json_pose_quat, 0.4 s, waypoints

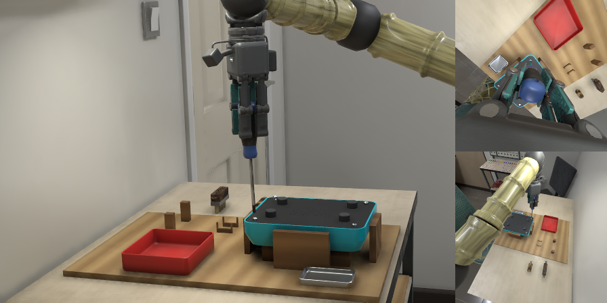R 689 101 1115, 0 1 -100, 51 -86 -1, 30. Base. Camera 394 1362 1339, 25 -95 -20, -97 -25 -4
{"arm": {"position": [0.689, 0.101, 1.115], "rotation": [0.003, -0.965, -0.263, 0.000], "gripper": 0.030}, "base": [0.000, 0.000, 0.000]}

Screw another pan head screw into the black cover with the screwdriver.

{"arm": {"position": [0.688, 0.101, 1.103], "rotation": [0.004, -0.965, -0.262, 0.000], "gripper": 0.000}}
